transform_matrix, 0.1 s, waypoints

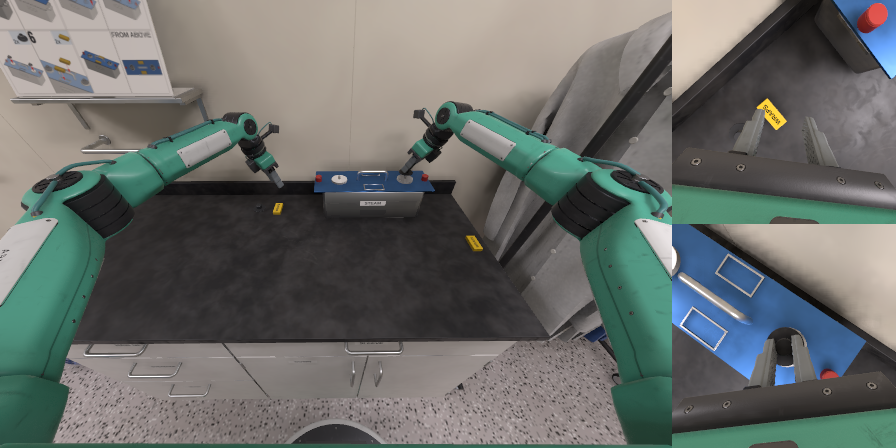R 851 -247 170, 34 32 -88, 70 -71 1, 19. L 821 210 135, 22 -26 -94, -77 -64 -1, 45. Base. Head 0 41. Camera 141 0 538, 75 0 -66, 0 -100 0
right matrix: 0.624 0.702 0.343 0.851 0.623 -0.712 0.325 -0.247 0.472 0.011 -0.882 0.170; gripper: 0.019
left matrix: 0.600 -0.768 0.224 0.821 -0.724 -0.641 -0.257 0.210 0.341 -0.008 -0.940 0.135; gripper: 0.045
base: 0.000 0.000 0.000
head: 0.002 0.721

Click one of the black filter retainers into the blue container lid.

right matrix: 0.621 0.703 0.347 0.851 0.622 -0.711 0.327 -0.248 0.477 0.013 -0.879 0.170; gripper: 0.000
left matrix: 0.601 -0.770 0.214 0.824 -0.725 -0.638 -0.260 0.232 0.337 0.001 -0.942 0.124; gripper: 0.042
base: 0.000 0.001 0.000
head: 0.009 0.719
